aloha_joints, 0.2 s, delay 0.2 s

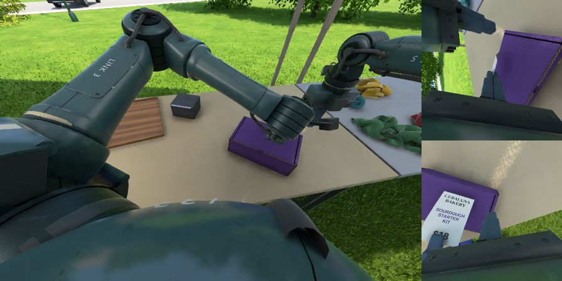R joints 109 18 -113 70 -68 82 20, 556 -109 163, 0 0 -100, 44 -90 0, 0. L joints 104 14 -105 114 -134 83 15, 495 -16 181, 78 -6 -62, -62 4 -79, 0. Torso joints 325. Base. Head 26 49. Camera 100 34 470, 59 29 -75, 44 -90 0
[1.813, 0.246, -1.832, 1.990, -2.347, 1.441, 0.255, 0.00, 1.895, 0.323, -1.965, 1.218, -1.180, 1.425, 0.345, 0.00, 0.325, 0.000, 0.000, 0.000, 0.451, 0.850]

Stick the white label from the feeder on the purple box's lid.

[1.800, 0.235, -1.844, 1.982, -2.363, 1.442, 0.264, 0.00, 1.895, 0.323, -1.965, 1.217, -1.180, 1.425, 0.345, 0.01, 0.325, 0.000, 0.000, 0.000, 0.450, 0.850]
